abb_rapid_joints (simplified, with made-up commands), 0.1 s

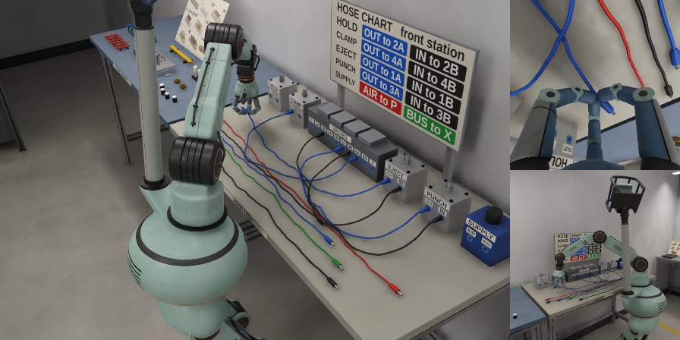R joints -51 47 73 -2 49 -61, 387 510 50, 3 13 -99, -38 92 11, 2, tips 0 -8 132, 12 6 133, -6 2 133. Torso joints 291. Base. Camera -401 -1117 1004, 37 74 -56, 88 -48 -7
MoveAbsJ [-50.5,46.9,73.1,-2.4,48.7,-60.7], v10, fine, tool0;
g_MoveTo 1.9;
Set_thumb [0.0,-7.9,132.2];
Set_index [11.6,6.1,133.4];
Set_middle [-5.5,1.9,133.0];
Set_torso [291.3];
Set_base [0.0,0.0,0.0];

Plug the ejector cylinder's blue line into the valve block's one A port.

MoveAbsJ [-49.3,43.9,76.6,-2.8,47.8,-53.7], v150, fine, tool0;
g_MoveTo 0.0;
Set_thumb [0.0,-2.2,128.4];
Set_index [1.7,1.2,126.6];
Set_middle [3.5,-2.1,126.3];
Set_base [0.0,-0.1,0.0];
